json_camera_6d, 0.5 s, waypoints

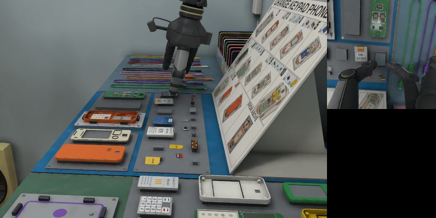R 30 -69 904, -21 91 36, 4 -36 93, 21, tips 0 -24 176, 30 124 158, 0 21 178, -30 124 158. Camera 293, 0 -94 -35
{"arm": {"position": [0.030, -0.069, 0.904], "rotation": [-0.978, -0.207, -0.040, 0.037, -0.356, 0.934], "gripper": 0.021, "thumb": [0.000, -0.024, 0.176], "index": [0.030, 0.124, 0.158], "middle": [0.000, 0.021, 0.178], "ring": [-0.030, 0.124, 0.158]}}

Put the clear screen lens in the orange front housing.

{"arm": {"position": [0.031, -0.061, 0.906], "rotation": [-0.978, -0.206, -0.039, 0.037, -0.356, 0.934], "gripper": 0.021, "thumb": [0.000, -0.024, 0.175], "index": [0.030, 0.125, 0.157], "middle": [0.000, 0.021, 0.178], "ring": [-0.030, 0.125, 0.157]}}
